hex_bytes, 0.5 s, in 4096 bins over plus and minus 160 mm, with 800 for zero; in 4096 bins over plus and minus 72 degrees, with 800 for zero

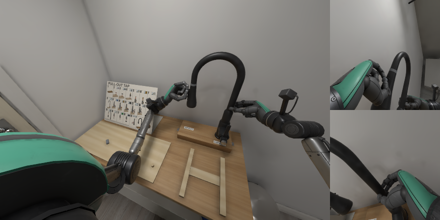R 302 307 416, -68 41 61, 67 -1 74, 18, tips 21 29 124, 23 64 125, 6 61 124, -10 41 61, -22 40 55. L 109 256 501, 91 -9 -39, -22 71 -67, 1, tips 19 -36 104, 19 -58 107, 6 -45 63, -10 -43 56, -22 -42 51. Base. Head 32 31. Camera 1340, -3 59 81, 100 5 0

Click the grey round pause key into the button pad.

800800800800800800F6480080080080080080080080080080080080080080080081A7FA734800800800FFF8008008008038097EB8008008008008008008008008008027FA7FD800800
